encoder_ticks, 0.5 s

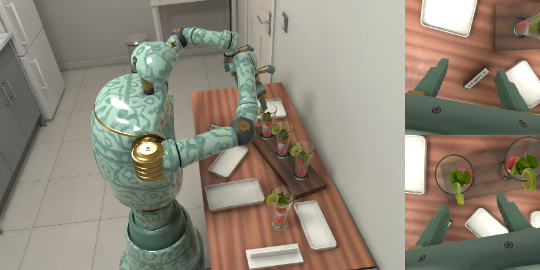R joints 97 -12 -65 73 110 -132 -70, 504 133 251, 30 10 -95, 28 -96 -1, 70. L joints 122 69 -96 119 133 -113 -93, 448 319 242, 18 0 -98, 0 -100 0, 70. Torso joints 285. Base. Camera 228 -1043 1083, 2 77 -64, 99 -9 -8
3147,1908,1305,2883,3302,546,1247,70,3441,2829,952,3406,3565,765,993,70,285,0,0,2048

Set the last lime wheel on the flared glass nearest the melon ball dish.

3180,2169,1283,3161,3506,508,1337,70,3439,2829,951,3406,3563,766,992,70,285,0,0,2048
